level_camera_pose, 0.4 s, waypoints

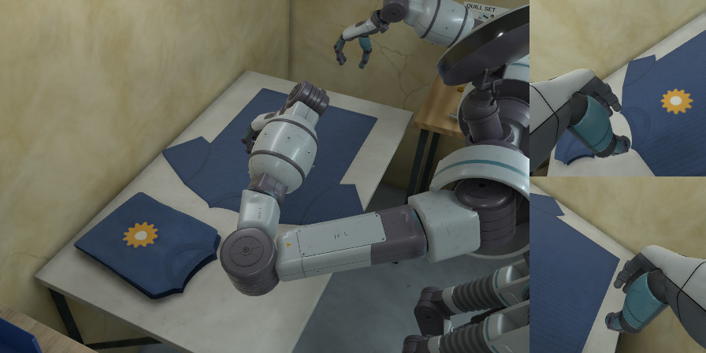R 303 954 1708, 0 100 1, -90 0 44, 52, tips 21 22 153, 30 94 155, 6 94 155. L 3 954 1189, -1 100 0, 90 1 -44, 52, tips 21 -22 153, 30 -94 154, 6 -94 154. Base. Camera 1989, -1 66 75, 100 1 0
R576738677500600501410500544052t500500500i500500500m500500500 L501738547499600500590501456052t500500500i500500500m500500500 B500500500

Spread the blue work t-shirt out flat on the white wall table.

R578779677500600501411500545052 L509779543500600500590501456052
